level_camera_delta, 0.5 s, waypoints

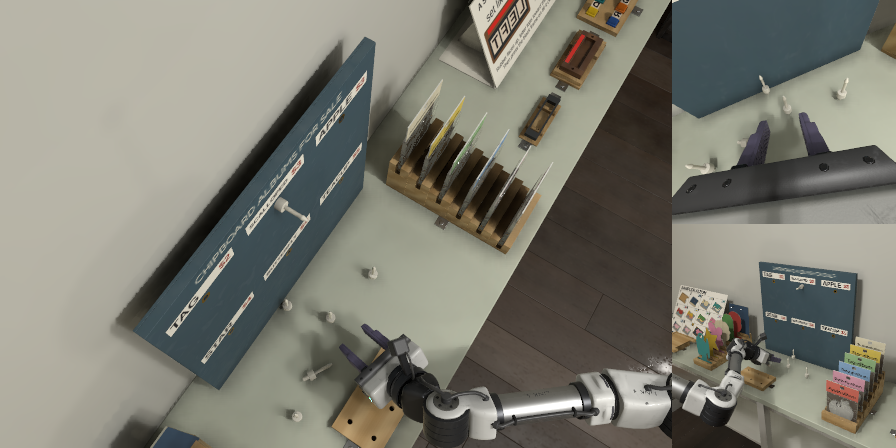R 34 1073 210, -56 56 62, 74 0 67, 42. Base. Camera 1162, 0 93 37, 100 0 0

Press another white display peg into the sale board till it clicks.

R471512537501501501500
